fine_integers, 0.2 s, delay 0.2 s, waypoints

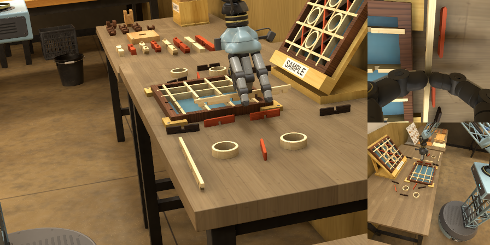R 679 -411 73, 0 -9 -100, -8 -99 9, 1, tips 0 -14 158, 30 108 169, 0 10 160, -30 108 169. Camera 142 -1736 508, 25 91 -34, 95 -30 -9
67869,-41089,7279,30492,-1247,46,72,0,-1373,15826,3034,10784,16946,0,1029,16021,-3034,10778,16886

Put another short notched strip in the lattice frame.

65379,-35943,6962,30491,-1225,-75,0,0,-1077,15630,3034,10813,16936,0,567,15776,-3034,10791,16873
